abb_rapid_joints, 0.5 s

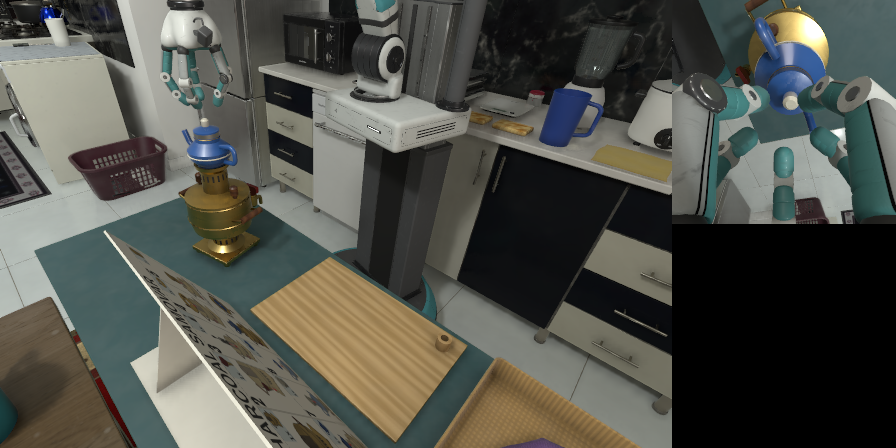R joints -8 13 98 1 69 64, 565 72 1137, -1 1 -100, 55 -84 -1, 46, tips 0 -31 146, 29 -9 146, 18 24 146, -18 25 146, -29 -9 146. Torso joints 699. Base. Camera 756 805 1341, -48 -67 -57, -83 56 3
MoveAbsJ [-7.7,13.3,98.1,0.8,68.9,64.2], vmax, fine, tool0;
g_MoveTo 45.5;
Set_thumb [0.0,-31.4,146.3];
Set_index [29.0,-9.3,145.9];
Set_middle [18.0,24.5,146.1];
Set_ring [-18.1,24.5,146.3];
Set_little [-29.1,-9.4,146.2];
Set_torso [698.8];
Set_base [0.0,0.0,0.0];

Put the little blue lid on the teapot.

MoveAbsJ [-7.7,0.3,110.1,0.8,70.0,64.2], vmax, fine, tool0;
g_MoveTo 64.0;
Set_thumb [0.0,-40.4,146.3];
Set_index [37.4,-12.1,145.9];
Set_middle [23.0,32.5,146.1];
Set_ring [-23.0,31.6,146.3];
Set_little [-37.5,-12.1,146.2];
Set_base [0.1,0.3,0.0];
